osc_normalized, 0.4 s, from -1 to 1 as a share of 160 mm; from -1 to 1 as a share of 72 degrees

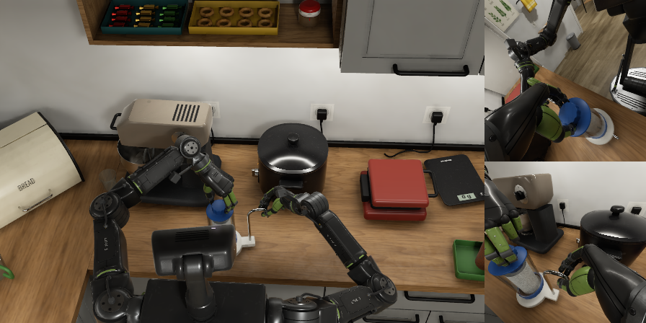R 521 -112 173, -9 64 -77, 99 14 1, 10, tips 15 34 125, 23 59 125, 7 59 125, -10 40 67, -21 39 60. L 502 24 216, -1 0 -100, 44 90 -1, 39, tips 16 -20 124, 23 -75 125, 7 -72 125, -10 -43 56, -22 -42 51. Camera -603 -194 1637, 67 9 -74, 8 -100 -4

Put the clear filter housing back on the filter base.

[0.000, -0.001, 0.000, 0.000, 0.000, 0.000, 0.80, 0.000, 0.000, 0.000, 0.000, 0.000, 0.000, 0.000, 0.000, 0.000, 0.000, 0.000, 0.000, 0.000, 0.000, 0.000, 0.001, 0.000, -0.004, 0.000, 0.000, 0.000, -0.05, -0.014, 0.220, 0.051, 0.013, -0.145, 0.026, -0.002, -0.112, 0.020, 0.000, 0.007, 0.007, 0.000, 0.000, 0.000]
